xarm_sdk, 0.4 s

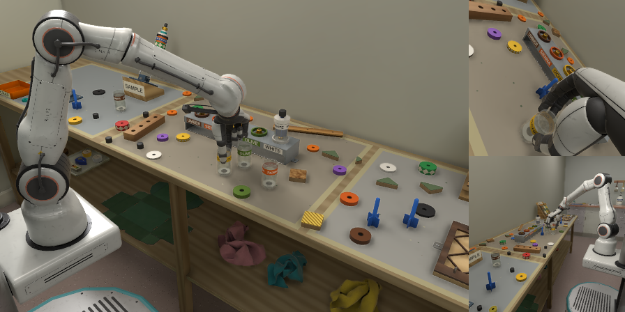R 566 -138 877, 0 0 -100, 77 64 0, 40, tips 21 36 176, 34 96 179, 9 97 178, -14 58 84, -30 58 76. Base. Camera -229 -932 1518, 63 59 -50, 69 -73 1
arm.set_servo_cartesian([566.3, -137.7, 877.2, 179.8, 0.0, 129.5])
arm.set_gripper_position(247)
arm.move_thumb(20.6, 35.5, 176.5)
arm.move_index(34.2, 95.8, 178.5)
arm.move_middle(8.9, 97.0, 177.8)
arm.move_ring(-13.5, 58.1, 83.8)
arm.move_little(-30.3, 58.2, 75.7)
base.move(0.0, 0.0, 0.0)

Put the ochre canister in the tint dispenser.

arm.set_servo_cartesian([570.8, -135.8, 934.3, 179.8, 0.0, 130.6])
arm.set_gripper_position(156)
arm.move_thumb(21.9, 50.1, 173.3)
arm.move_index(32.6, 87.5, 176.8)
arm.move_middle(8.7, 92.1, 176.0)
arm.move_ring(-14.7, 59.4, 79.9)
arm.move_little(-30.4, 59.4, 72.1)
